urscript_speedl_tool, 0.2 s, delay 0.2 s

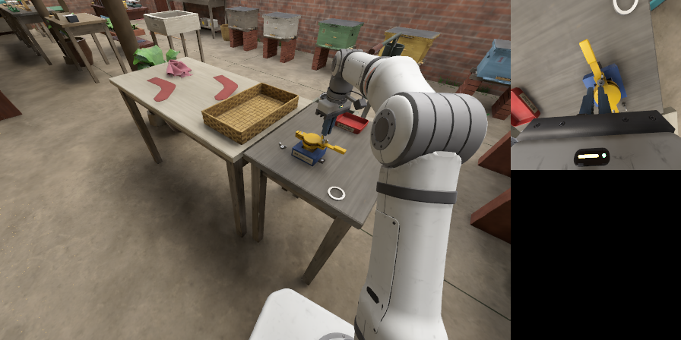R 256 409 592, 0 100 0, -86 0 -51, 8. Base. Camera 536, 0 72 70, 100 0 0

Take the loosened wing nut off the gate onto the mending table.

speedl(in_tool([0.009, 0.007, 0.044, 0.00, 0.00, 0.00]), a=5)
rq_move(213)
set_base([0.000, 0.000, 0.00])
